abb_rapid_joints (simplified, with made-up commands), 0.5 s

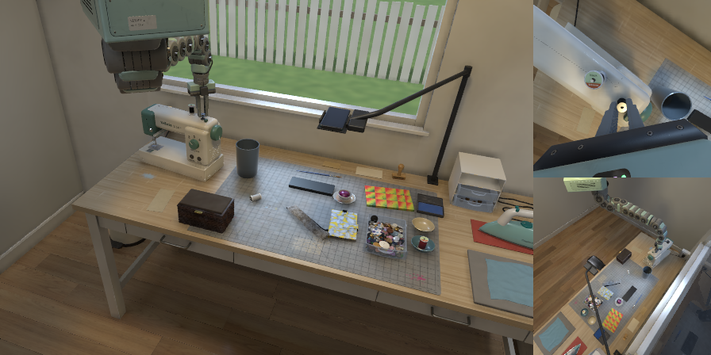R joints 11 29 15 -1 1 -28 -38, 672 -365 298, 0 0 -100, -6 -100 0, 19. Torso joints 536. Base. Camera -923 204 1060, 73 -42 -55, -47 -88 4
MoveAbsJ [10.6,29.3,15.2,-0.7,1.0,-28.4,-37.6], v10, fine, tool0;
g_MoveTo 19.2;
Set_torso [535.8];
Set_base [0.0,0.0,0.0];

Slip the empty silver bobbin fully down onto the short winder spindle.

MoveAbsJ [11.8,28.7,14.4,-0.6,1.8,-28.1,-37.2], v30, fine, tool0;
g_MoveTo 9.4;
